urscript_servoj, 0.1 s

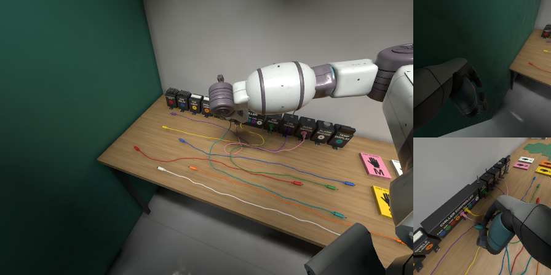R joints 109 63 -106 120 -128 96 9, 651 -393 152, 57 0 -82, -40 -87 -27, 0, tips 25 44 133, 28 71 135, 9 56 78. L joints 114 87 -68 124 88 -87 51, 538 417 439, -14 -17 -98, -97 -19 17, 6, tips 24 -39 133, 26 -78 135, 9 -54 93. Torso joints 490. Base. Head -27 47. Camera 180 -36 656, 61 -31 -73, -45 -89 0
servoj([1.9026, 1.1024, -1.8448, 2.0901, -2.2322, 1.6836, 0.1633]) # right
rq_move(255) # right
set_thumb([0.025, 0.044, 0.133]) # right
set_index([0.028, 0.071, 0.135]) # right
set_middle([0.009, 0.056, 0.078]) # right
servoj([1.9979, 1.5202, -1.1925, 2.1639, 1.5348, -1.5204, 0.8927]) # left
rq_move(242) # left
set_thumb([0.024, -0.039, 0.133]) # left
set_index([0.026, -0.078, 0.135]) # left
set_middle([0.009, -0.054, 0.093]) # left
set_torso([0.490])
set_base([0.000, 0.000, 0.0000])
set_head([-0.4705, 0.8208])

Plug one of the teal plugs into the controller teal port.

servoj([1.8558, 1.1523, -1.8689, 2.0564, -2.2652, 1.6279, 0.2433]) # right
set_thumb([0.026, 0.048, 0.131]) # right
set_index([0.028, 0.066, 0.133]) # right
servoj([2.0003, 1.5197, -1.1904, 2.1643, 1.5356, -1.5233, 0.8931]) # left
rq_move(241) # left
set_thumb([0.024, -0.039, 0.134]) # left
set_index([0.026, -0.077, 0.136]) # left
set_base([0.000, 0.000, 0.0001])
